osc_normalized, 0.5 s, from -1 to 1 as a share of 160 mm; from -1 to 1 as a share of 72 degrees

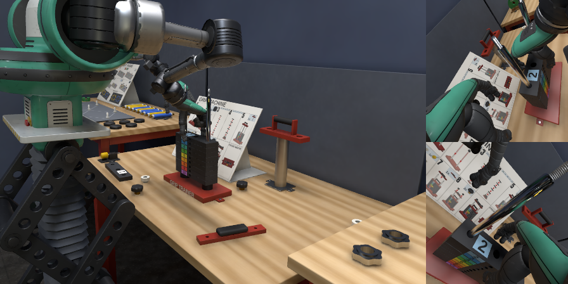R 435 68 190, 5 -11 -99, 100 2 5, 65, tips 15 7 124, 24 87 126, 6 86 125, -10 40 64, -22 39 58. L 462 223 250, 0 0 -100, -72 70 0, 65, tips 15 -7 125, 23 -87 125, 7 -87 125, -10 -40 66, -21 -39 60. Base. Camera -227 -940 483, 57 78 -25, 81 -59 2

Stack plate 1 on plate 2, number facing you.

[-0.323, 0.055, 0.311, 0.006, -0.004, -0.006, -0.34, 0.000, 0.000, 0.000, 0.000, 0.000, 0.000, 0.000, 0.000, 0.000, 0.000, 0.000, 0.011, 0.000, 0.000, 0.000, 0.000, 0.000, 0.000, 0.000, 0.000, 0.000, -0.37, 0.000, 0.000, 0.000, 0.000, 0.000, 0.000, 0.000, 0.000, 0.000, 0.000, 0.000, 0.000, 0.000, 0.000, 0.000, 0.000, 0.000, 0.000]
